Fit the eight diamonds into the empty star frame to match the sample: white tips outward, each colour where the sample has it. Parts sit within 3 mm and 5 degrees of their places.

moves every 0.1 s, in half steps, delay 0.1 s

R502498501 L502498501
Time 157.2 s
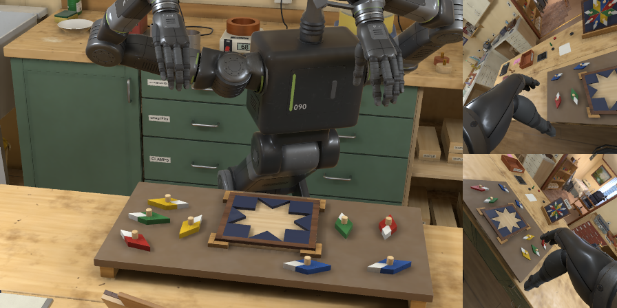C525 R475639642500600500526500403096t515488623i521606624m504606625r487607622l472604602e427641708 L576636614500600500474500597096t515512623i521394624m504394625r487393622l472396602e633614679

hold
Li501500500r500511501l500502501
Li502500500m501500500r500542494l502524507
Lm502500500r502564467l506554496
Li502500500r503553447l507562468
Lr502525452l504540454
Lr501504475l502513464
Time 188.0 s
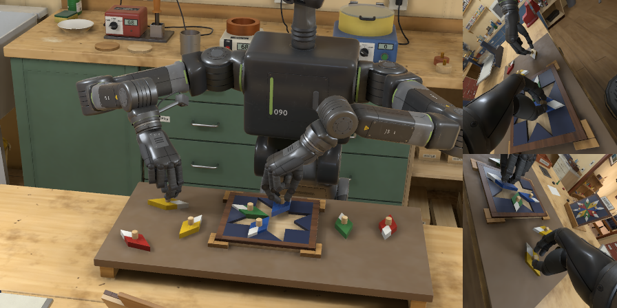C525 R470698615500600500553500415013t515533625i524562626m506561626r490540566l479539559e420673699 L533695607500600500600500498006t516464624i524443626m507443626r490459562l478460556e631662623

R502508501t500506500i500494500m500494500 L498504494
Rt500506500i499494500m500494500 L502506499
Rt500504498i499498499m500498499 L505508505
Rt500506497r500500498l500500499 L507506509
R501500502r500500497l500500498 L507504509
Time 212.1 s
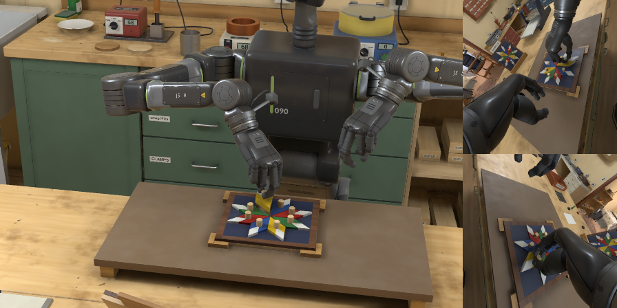C525 R524694610500600500562500421005t516535624i524554625m506557625r490540562l478540556e440660666 L572672607500600500581500559025t515473624i524433625m506433625r490460566l478461559e664641648

hold
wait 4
R497498503 L497498503
hold
L499498502
hold
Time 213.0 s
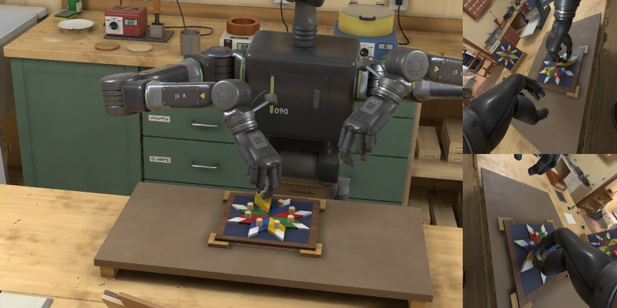C525 R524694610500600500562500421005t516535624i524554625m506557625r490540562l478540556e440660666 L572672608500600500581500559025t515473624i524433625m506433625r490460566l478461559e664641648

hold
R501502502
R500506500500502500500
R501508496
R500504492
R502502491
R504502491
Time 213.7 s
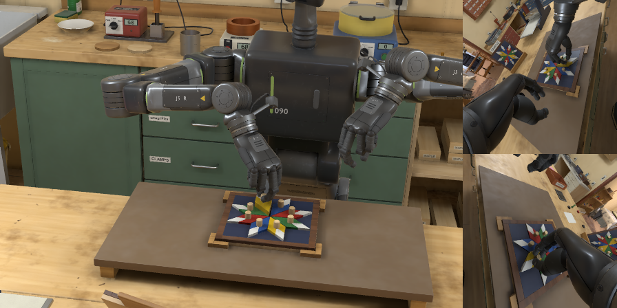C525 R524696609500600500561500421005t516535624i524554625m506557625r490540562l478540556e441661665 L573672608500600500581500559025t515473624i524433625m506433625r490460566l478461559e664641648

R503504495
R500506500
R498508507
R496508509
R496504509
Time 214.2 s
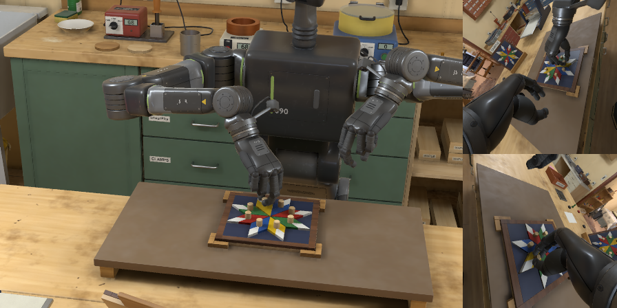C525 R524697608500600500561500421005t516535624i524554625m506557625r490540562l478540556e441662665 L573672608500600500581500559025t515473624i524433625m506433625r490460566l478461559e664641648

R496500509
hold
hold
hold
Rt501501500m500499500
Rt499500500i500499500m500499500
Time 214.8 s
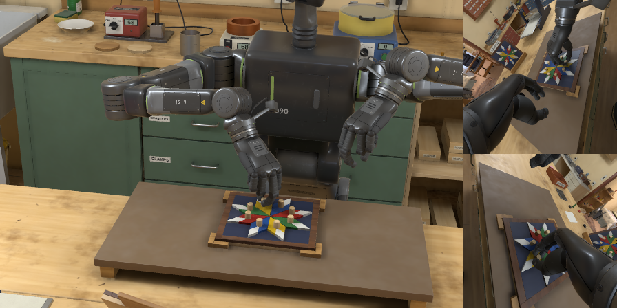C525 R524698609500600500561500421006t516535624i524554625m506557625r490540562l478540556e441662666 L573672608500600500581500559025t515473624i524433625m506433625r490460566l478461559e664641648

R499496502t500499500i500501500m500501500
R499494502t500498500i500502500m500502500
R501486502t500497500i500503500m500503500
R501476502t500501500i500499500m500499500
R499462502t500496500i500505500m500505500
R495454504t500494500i500510500m500507500r500500502l500500501
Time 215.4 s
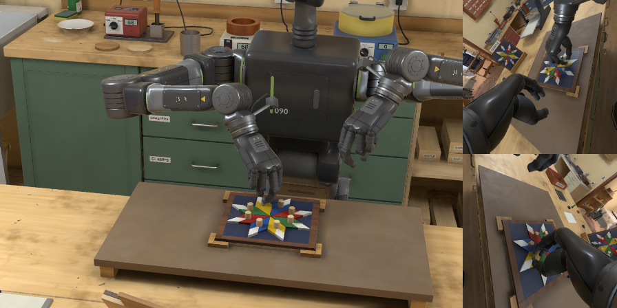C525 R524695609500600500561500421009t516533624i525556625m506559625r490540562l478540556e441661665 L572672608500600500581500559025t515473624i524433625m506433625r490460566l478461559e664641648

R482452509500502500500t500494500l500500502e492472508
R464454518500504500500i499507500r500500502l501499502e477474523
R436454532500508500500r500500502l500500501e457480547 Le499496502
R412450543500510500500r500500502l501500501e442486568
R397450549500510500500t499500500l500500501e440486581
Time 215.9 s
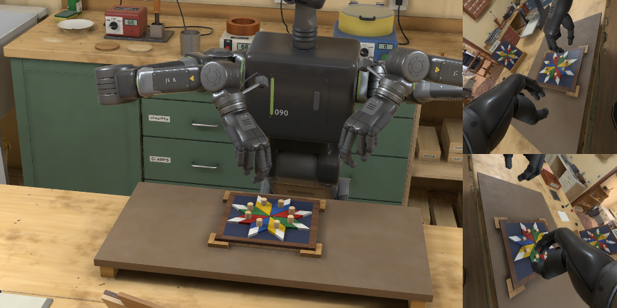C525 R515683613500600500558500418024t516527624i524567625m506567625r490540565l478539558e436655670 L573672607500600500581500559025t515473624i524433625m506433625r490460566l478461559e664641648

R394450552500510500500
R405456547500510500500
R423462538500510500500
R451474524
R475486513502502501500
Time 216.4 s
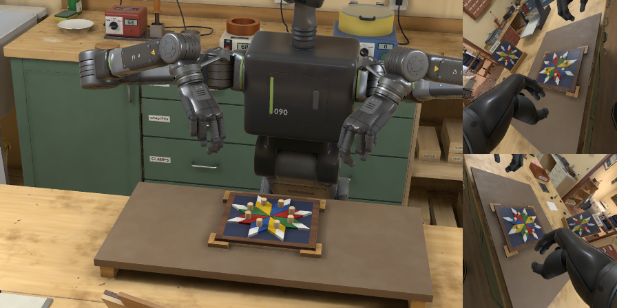C525 R491672625500600499550499414024t515527624i523567625m506567625r490540566l478539559e423653691 L572672608500600500581500559025t515473624i524433625m506433625r490460566l478461559e664641648

hold
hold
hold
hold
hold
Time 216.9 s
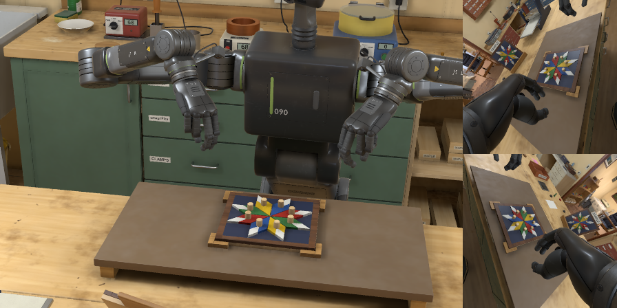C525 R489672625500600500550500413024t515527624i523567625m506567625r490540566l478539559e422653693 L572672608500600500581500559025t515473624i524433625m506433625r490460566l478461559e664641648

hold
hold
hold
hold
hold
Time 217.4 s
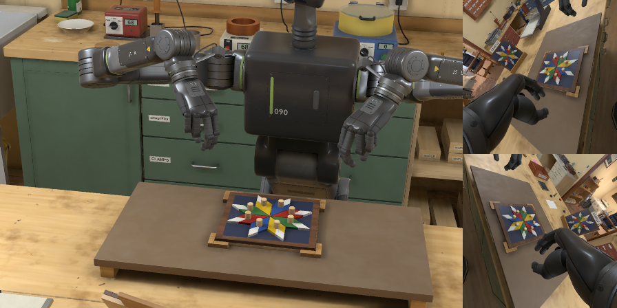C525 R489672625500600500550500413024t515527624i523567625m506567625r490540566l478539559e422653693 L572672608500600500581500559025t515473624i524433625m506433625r490460566l478461559e664641648

done
